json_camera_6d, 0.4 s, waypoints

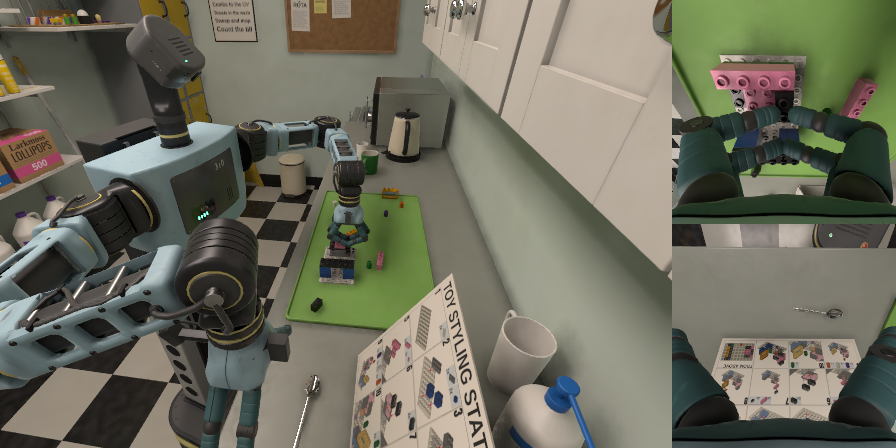R -104 222 415, 0 83 55, 12 -55 83, 112, tips 19 -95 113, 19 94 113, -19 94 113, -19 -94 113. L 34 64 946, -2 90 43, 100 6 -8, 5, tips 19 11 108, 19 -11 109, -19 -6 109, -19 5 109. Base. Camera 636, 0 -83 -55
{"right": {"position": [-0.104, 0.222, 0.415], "rotation": [-0.992, -0.064, 0.105, 0.123, -0.548, 0.828], "gripper": 0.112, "thumb": [0.019, -0.095, 0.113], "index": [0.019, 0.094, 0.113], "middle": [-0.019, 0.094, 0.113], "ring": [-0.019, -0.094, 0.113]}, "left": {"position": [0.034, 0.064, 0.946], "rotation": [0.096, -0.429, 0.898, 0.995, 0.056, -0.080], "gripper": 0.005, "thumb": [0.019, 0.011, 0.108], "index": [0.019, -0.011, 0.109], "middle": [-0.019, -0.006, 0.109], "ring": [-0.019, 0.005, 0.109]}, "base": [0.000, 0.000, 0.000]}

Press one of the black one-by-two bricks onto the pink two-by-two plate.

{"right": {"position": [-0.104, 0.222, 0.415], "rotation": [-0.992, -0.064, 0.105, 0.123, -0.547, 0.828], "gripper": 0.112, "thumb": [0.019, -0.095, 0.113], "index": [0.019, 0.094, 0.113], "middle": [-0.019, 0.094, 0.113], "ring": [-0.019, -0.094, 0.113]}, "left": {"position": [0.034, 0.068, 0.949], "rotation": [0.096, -0.430, 0.898, 0.995, 0.055, -0.080], "gripper": 0.000, "thumb": [0.019, 0.007, 0.106], "index": [0.019, -0.003, 0.104], "middle": [-0.019, 0.002, 0.103], "ring": [-0.019, -0.002, 0.103]}, "base": [0.000, 0.000, 0.000]}
